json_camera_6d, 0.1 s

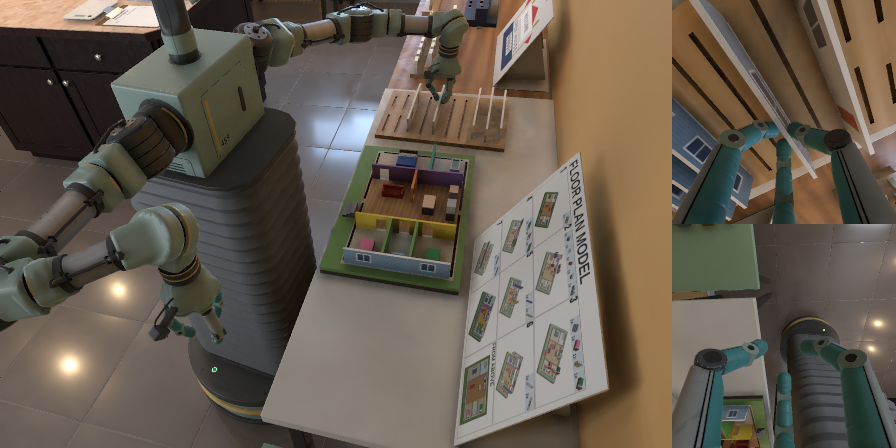R -226 180 865, 7 71 70, -68 -48 55, 44, tips 0 -30 147, 26 15 147, -26 15 147. L 345 -414 1606, 2 70 72, -96 -19 22, 12, tips 0 13 147, 12 -7 147, -12 -7 146. Base. Camera 928, -8 -71 -70
{"right": {"position": [-0.226, 0.180, 0.865], "rotation": [-0.732, 0.517, -0.444, -0.678, -0.484, 0.554], "gripper": 0.044, "thumb": [0.000, -0.030, 0.147], "index": [0.026, 0.015, 0.147], "middle": [-0.026, 0.015, 0.147]}, "left": {"position": [0.345, -0.414, 1.606], "rotation": [-0.290, 0.690, -0.663, -0.957, -0.193, 0.218], "gripper": 0.012, "thumb": [0.000, 0.013, 0.147], "index": [0.012, -0.007, 0.147], "middle": [-0.012, -0.007, 0.146]}, "base": [0.000, 0.000, 0.000]}

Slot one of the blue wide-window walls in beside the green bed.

{"right": {"position": [-0.227, 0.180, 0.865], "rotation": [-0.732, 0.517, -0.444, -0.678, -0.483, 0.554], "gripper": 0.044, "thumb": [0.000, -0.030, 0.147], "index": [0.025, 0.015, 0.147], "middle": [-0.026, 0.015, 0.147]}, "left": {"position": [0.345, -0.411, 1.609], "rotation": [-0.292, 0.689, -0.663, -0.956, -0.195, 0.218], "gripper": 0.000, "thumb": [0.000, 0.002, 0.140], "index": [-0.003, 0.002, 0.137], "middle": [0.002, 0.001, 0.137]}, "base": [0.000, 0.000, 0.000]}
